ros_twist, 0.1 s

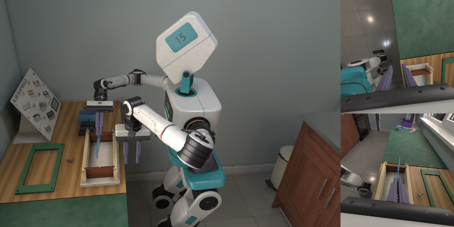R 470 -55 161, 4 77 -64, 100 -5 0, 3. L 325 228 229, 2 -5 -100, 100 2 2, 34. Base. Camera 372 1125 1004, -18 -84 -52, -98 16 7

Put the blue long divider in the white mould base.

right_twist: {linear: {x: -0.009, y: 0.039, z: -0.051}, angular: {x: -0.05, y: 0.03, z: 0.19}}
right_gripper: {position: 0.000}
left_twist: {linear: {x: 0.000, y: 0.000, z: 0.000}, angular: {x: 0.00, y: 0.00, z: 0.00}}
left_gripper: {position: 0.034}
cmd_vel: {linear: {x: 0.000, y: 0.000}, angular: {z: 0.00}}
